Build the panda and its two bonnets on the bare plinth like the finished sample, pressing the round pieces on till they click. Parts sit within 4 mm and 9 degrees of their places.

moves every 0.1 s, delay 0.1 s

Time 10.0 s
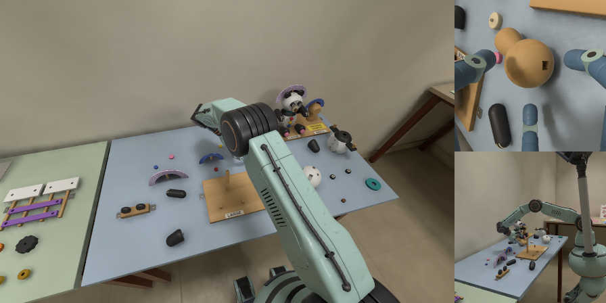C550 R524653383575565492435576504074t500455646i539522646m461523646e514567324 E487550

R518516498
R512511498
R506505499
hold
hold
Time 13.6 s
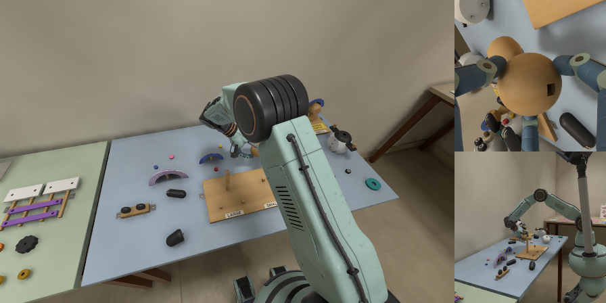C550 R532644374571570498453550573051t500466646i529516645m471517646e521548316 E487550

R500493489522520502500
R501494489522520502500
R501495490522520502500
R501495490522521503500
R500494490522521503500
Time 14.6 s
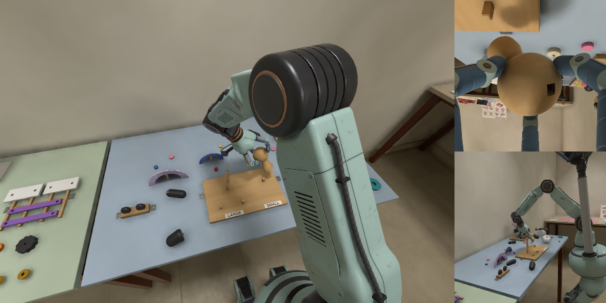C550 R533639363563577507525471592051t500466646i529516645m471517646e526532304 E487550

R501494490519522505500
R501494489519522505500
R501495489519523505500
R501495489519523505500
R501495488519523505500
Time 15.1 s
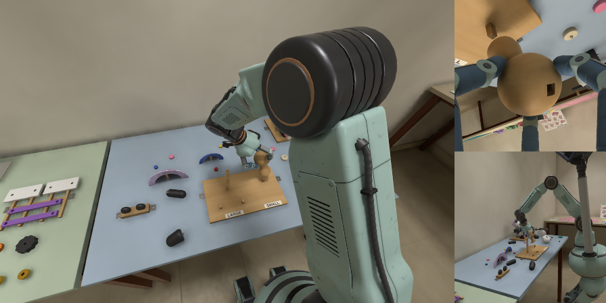C550 R533636357558581510563448558051t500466646i529516645m471517646e529526298 E487550

R502495488518523506500
R503495487518523506500
R504497487517523506500
R506503490513518505500
R509509494509512504500
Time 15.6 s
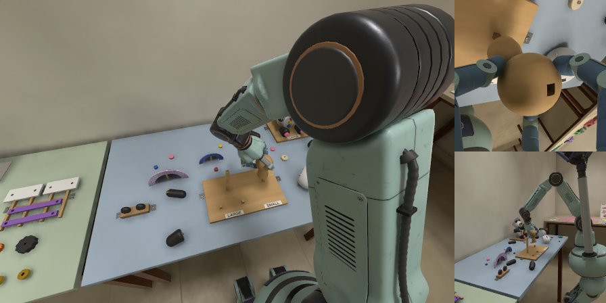C550 R535634350553584513584446507051t500466646i529516645m471517646e533520291 E487550

R506507497504507502500
hold
R500500500500500500500
hold
hold
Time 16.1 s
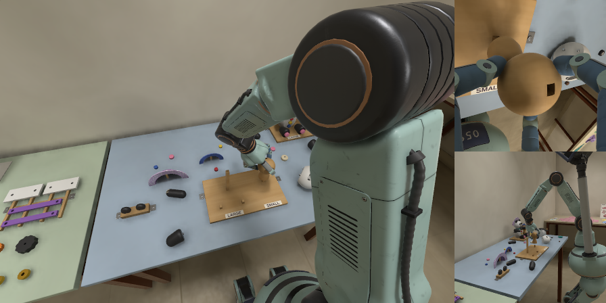C550 R537637349552585513585448497051t500466646i529516645m471517646e534519291 E487550

R502508501501500499500
R503516501501501499500
R501514501
R500508501
R500505500
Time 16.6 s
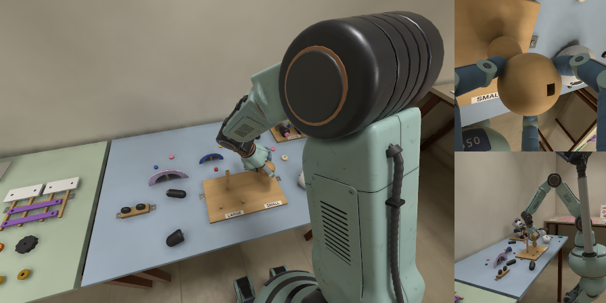C550 R538642350553584514585447496051t500466646i529516645m471517646e533522294 E487550

R500503500
R500503500
R500503500
hold
hold
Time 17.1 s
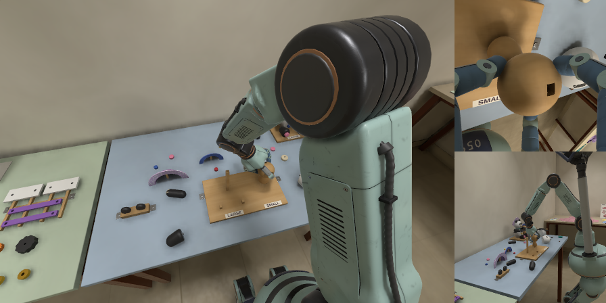C550 R538644350553584514585447496051t500466646i529516645m471517646e532523295 E487550

hold
R500503500
R500506500
R500508500m523484489
R500507500t500514496i481490493m518488493
R500504500t500505499i493496498m506496498
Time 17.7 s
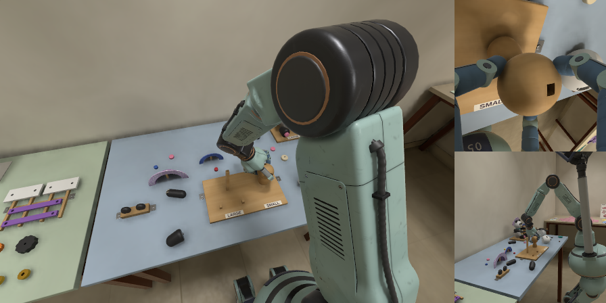C550 R538646350553584514585447496051t500466646i529516645m471517646e531524297 E487550

Rt500499500i501500500m499501500
Rt500497500i503501500m498502500
Rt500495500i504502500m497502500
Rt500489500i509505500m492505500
Rt500492501i508505501m492504501
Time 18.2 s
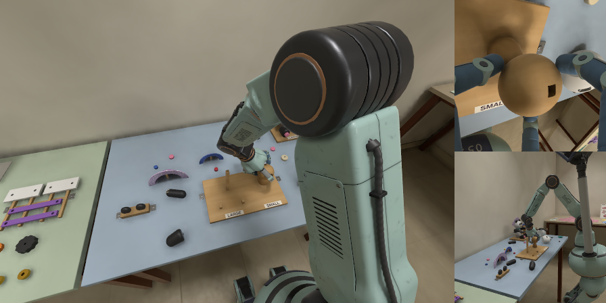C550 R538647350553584514585447496060t500462646i532519646m467519646e531524297 E487550

Rm495503501
hold
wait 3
R493487499t500488500i510506500m490506500
R487473498500499500500t500476500i520512500m479512500
R495464502498497501500t500479500i520511500m480511500
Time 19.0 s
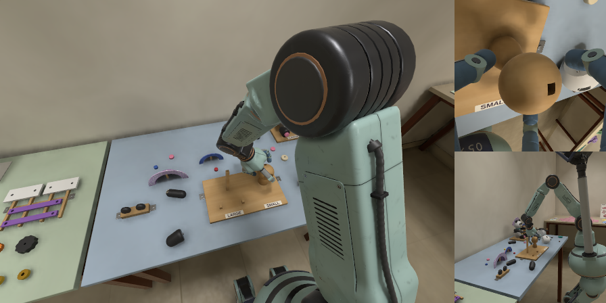C550 R537645349553584514585447496080t500452647i541524647m459524647e531523296 E487550

R509461508495494503500t500486499m487507499
R526468515493490504500
R538478519491488504500
R544484521491486504500
R546488522491485505500
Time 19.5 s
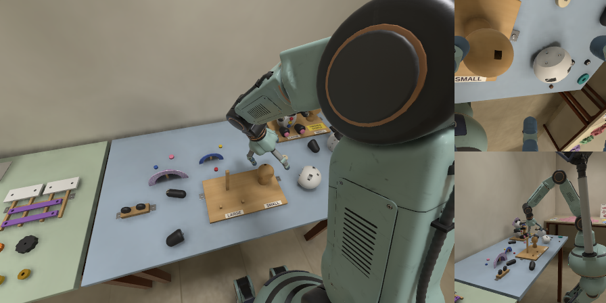C550 R544628355546588512587453513125t500429646i561535647m439535647e541516287 E487550

R547492521491484505500
R547495521491483506500
R547497521491482506500
R547499522492481506500
R547500522493481506500
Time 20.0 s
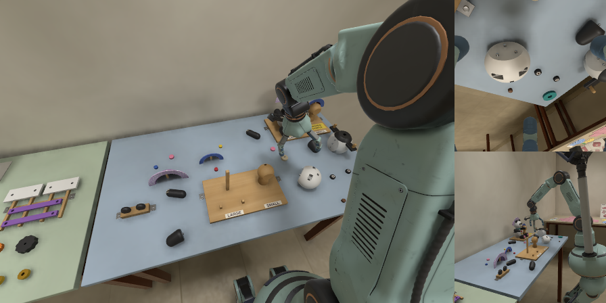C550 R569623368533594508582467547125t500429646i561535647m439535647e551517290 E487550

R547500522493481506500
R546500521494481506500
R546502521494481507500
R547505521495481507500
R547509522496481506500
